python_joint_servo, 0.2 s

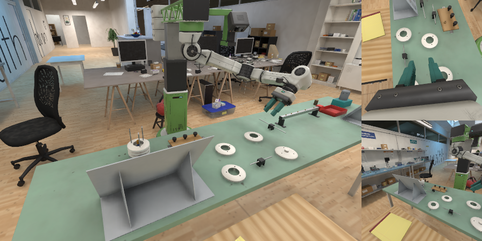R joints -80 67 73 63 -102 -104 -86, 746 295 231, 5 -65 -76, -98 -16 7, 35. Torso joints 508. Base. Camera 1457 -365 616, -86 23 -45, 26 97 0
arm.servo_j([-1.401, 1.178, 1.280, 1.104, -1.785, -1.811, -1.494])
arm.gripper.move(0.035)
torso.move(0.508)
base.move(0.000, 0.000, 0.000)

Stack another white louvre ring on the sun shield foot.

arm.servo_j([-1.403, 1.178, 1.280, 1.106, -1.785, -1.812, -1.494])
base.move(0.003, 0.032, 0.000)
